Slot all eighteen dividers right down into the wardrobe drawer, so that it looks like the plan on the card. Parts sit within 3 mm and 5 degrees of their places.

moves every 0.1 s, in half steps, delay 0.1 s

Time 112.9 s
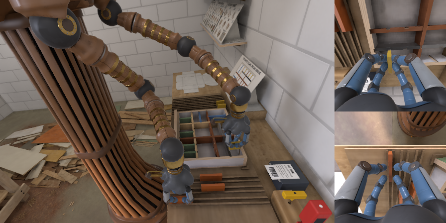C534 R491675349500600500574499567034t500473679i527500679m500527679r474500679e457594447 L566666407499600501437498577013t500515678i518497678m502483678r484502677e519558492

L499508502t502492496
L498504503t502492496
Lt502492496
Lt502492496
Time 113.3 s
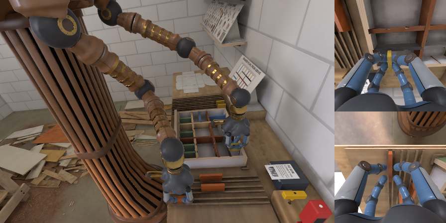C534 R491675349500600500574499567034t500473679i527500679m500527679r474500679e457594447 L567668407499600501437499577013t500515678i518497678m502483678r484502677e518560491

Lt502492495
Lt502492495
Lt502492495
Lt502492496
L497498505t502492496
Lt502492496
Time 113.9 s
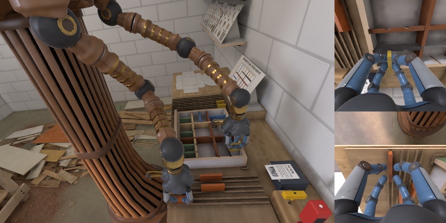C534 R491675349500600500574499567034t500473679i527500679m500527679r474500679e457594447 L567668407499600501437499577013t500516678i518497678m502483678r484502677e518560491

Lt502492496
Lt502492496i488509494
Lt502492496
R499504502 L498502503t502492495
R498518503 L498512503t502492495
R498532503t500504500i495500500m500496500r503500500 L498522503t502492495
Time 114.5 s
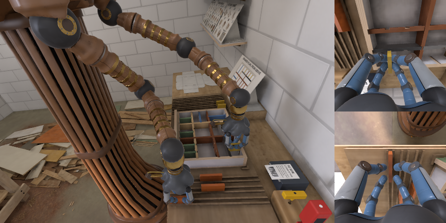C534 R491676349500600500574499567034t500473679i527500679m500527679r474500679e457594447 L567669407499600501437499577013t500515678i518497679m502483678r484501677e518560491

R498536503t500505500i494500500m500495500r504500500 L498528503t502492496
R499528502t500505500i494500499m500495500r505500500 L498526503t502492496
R499514502t500505500i494500499m500494500r505500500 L498520503t502492496
Rt500505500i494500500m500495500r505500500 L498514503t501495497i492504496m496507497r505496498
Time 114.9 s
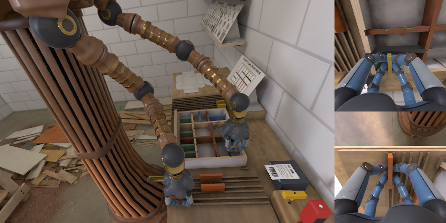C534 R491683349500600500574500567024t500478679i522500679m500522679r478500679e456595446 L567675407499600501437499577013t500515678i518497679m502483678r484501677e516562488

Rt500499500i499500500m500494500r505500500 L498508503t500499499i498501499m499502499r501499499
Rt500501499i498499499m499497499r502501499 Lt500501500i501500500m500499500r499500500e499498490
R499500502499500502500t500505497i494499496m499493496r505501497 Lt500502500i502501500m499499500r498500500
R499492502t500509496i489499494m499490494r509501494 L495496504t500501500i501502500r500499500
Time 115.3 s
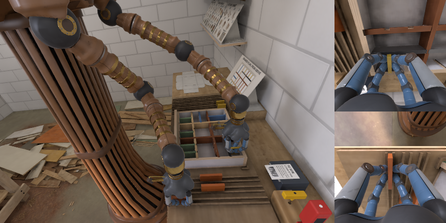C534 R491683349500600500574500567021t500479679i520500679m501519680r480499679e456595446 L567676407499600501437499577015t500516678i519495678m504481679r483502677e516563487

R499468502t500509496i488499494m499489494r511501494 L495476511i501502500r499500500
R496444502m498490494 L498456527t500506500i506503500m498496499r495500500
R498422503i489496495r509503496 L505450557t500510500i509505500m497492499r492499501
R502416513m497491495r508504496e517482515 L510460588i508506499m495493498r492499501e520484590
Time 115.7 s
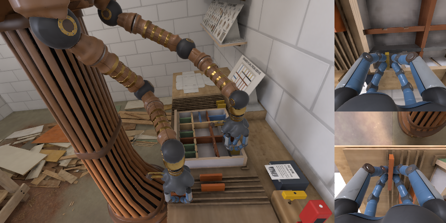C534 R491675349500600500574500567015t500482678i518503678m502516678r483497677e457594447 L567670410500600501437499578025t500520678i526494680m505475680r481501677e518561493

R512424538i490495494r507505496 L512476603t500505501i503504500m497497500e513490597
R523442566 L512490608499498502500i499501501m499500501r497499501e504498594
R532464585 L512496608e497500590
R537482597i490494495m496491496 L512496608i498500500e492500586
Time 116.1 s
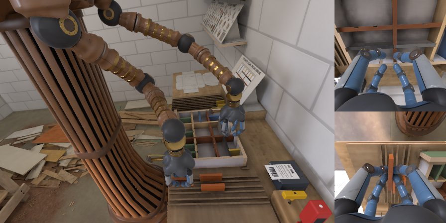C534 R495660359500600500574500567015t500482678i517502678m502516678r483497677e458589455 L570666433500600501436500577035t500527679i529500679m500472679r474500678e521559515

R538494603502498501500 L510498607502498501500e488502582
R538498603i490493494r507506496 L510498607e485500578
R539500601 L513498606500498500500e484494577
R538500603 L513498606e483492574
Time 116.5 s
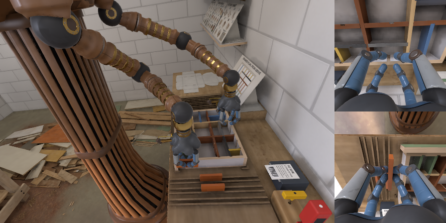C534 R504659381499600500573500568015t500482678i518502678m502516678r483498677e452578469 L573666456500600501435500576034t500527679i527500679m500473679r474500679e518559535

R538498603i490492495m495491495r507507497 L511498605e479494569
R539498601501498498500 L511498605502498501500e477496565
R539500601 L511498605e477494561
R539500601 L511498605e476492558
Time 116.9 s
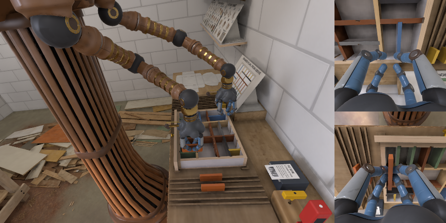C534 R513659404500600500573500568015t500482678i518502678m502516678r483498677e446568480 L576666480500600500434500575034t500527679i527500679m500473679r474500679e513558552

R539498601502498501500 L512498603500498500500e476490555
R537498600 L512498603e473492552
R539498601t501507496m494491495r507508496 L512498603e474492547
R538498603 L511498605e476492544
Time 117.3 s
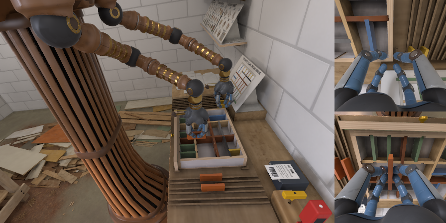C534 R522659427499600501572500569015t500482678i518502678m502516678r483498677e442561486 L579666504500600500434500575034t500527679i527500679m500473679r474500679e507556566

R538498603 L511498605501498498500e477490542
R537502597 L510500602
R533510588501498498500 L509506592500498500500
R526522569 L506516574
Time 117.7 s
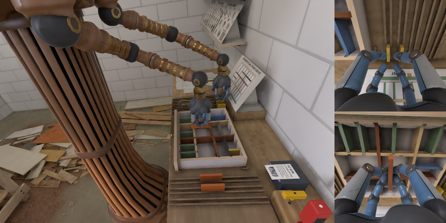C534 R530660447499600501572501569015t500482678i518502678m502517678r483498677e441555489 L581666524501600500433501574034t500527679i527500679m500473679r474500679e500554576

R516534540t501507496m493491495 L504526544
R506534513e515512490 L500530519
R500520500 L498516503
L498502499
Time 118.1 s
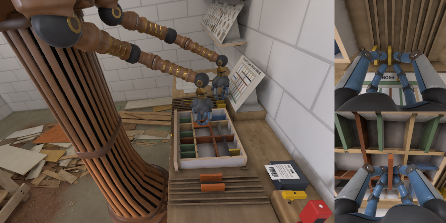C534 R534667458499600500572501570015t500482678i518502678m502517678r483498677e442557488 L583673536500600499433500574034t500527679i527500679m500473679r474500679e498556578

hold
hold
R497498498t501507497m492491495
hold
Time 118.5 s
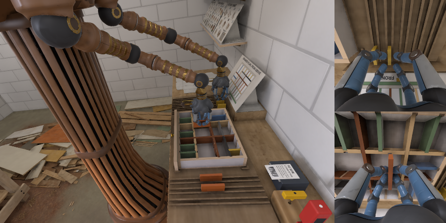C534 R534667458499600501572500570015t500482678i518502678m502517678r483498677e442557488 L583672536500600500433500574034t500527679i527500679m500473679r474500679e498557578

R499498495 L499498495
hold
Rt501507496
hold
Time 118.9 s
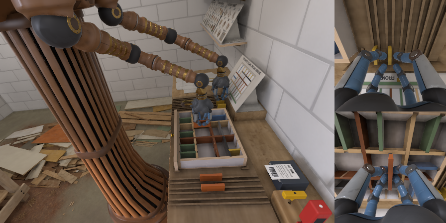C534 R534667457499600501572500570015t500482678i518502678m502517678r483498677e442557488 L583673535500600500433500574034t500527679i527500679m500473679r474500679e498557577

L497498498
Rt501507496
R498502496t501507496
R498504496t501507496
R498506496499500497500t501507496
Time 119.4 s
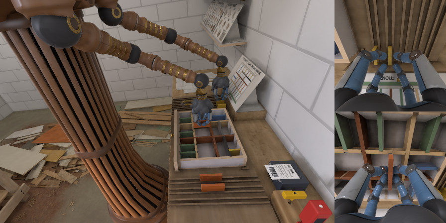C534 R534667457499600501572500570015t500482678i518502678m502517678r483498677e442557488 L583673535500600500433500574034t500527679i527500679m500473679r474500679e498557577

R499508497t501507496
R497508498t501507497 L497496498
R497508498t501507497
R497508498t501507496
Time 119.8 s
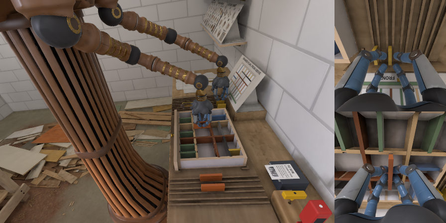C534 R534669457500600500572500570015t500482678i518502678m502517678r483498677e442558487 L583673535500600500433500574034t500527679i527500679m500473679r474500679e498557577

R499508497t502507496
R498504499t502507496
Rt502507496
Rt502507496
